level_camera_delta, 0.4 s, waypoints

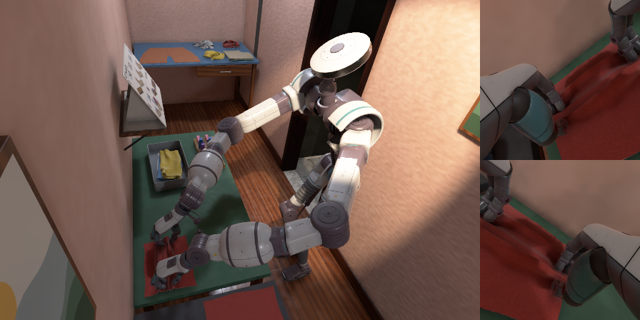R -239 1089 775, -1 100 -1, -94 -1 -33, 22, tips 22 44 151, 29 84 154, 6 88 154. L -193 1089 591, -1 100 0, 99 1 16, 19, tips 22 -46 150, 30 -84 153, 6 -88 153. Base. Camera 1110, 4 62 78, 100 -7 0

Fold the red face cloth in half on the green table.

R501499500500500499513t500488502i501506500m500501501 L500498499500500500516t499514503i500494501m500498501 B500500500
